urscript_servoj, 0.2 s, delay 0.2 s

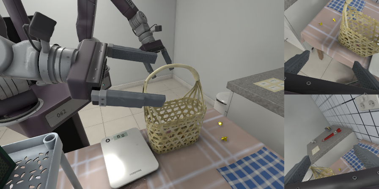R joints 12 5 140 123 53 51, 499 -99 360, 82 52 -24, 42 -84 -35, 110. L joints 34 5 136 62 33 -113, 400 266 219, 53 -22 -82, -43 -90 -4, 110. Torso joints 612. Camera 596 -344 474, -39 77 -51, 90 42 -7
servoj([0.2060, 0.0859, 2.4485, 2.1465, 0.9303, 0.8833]) # right
rq_move(0) # right
servoj([0.5915, 0.0935, 2.3806, 1.0803, 0.5700, -1.9636]) # left
rq_move(0) # left
set_torso([0.612])

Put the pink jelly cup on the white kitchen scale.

servoj([0.1933, 0.1533, 2.3465, 1.9718, 0.9302, 0.6534]) # right
rq_move(93) # right
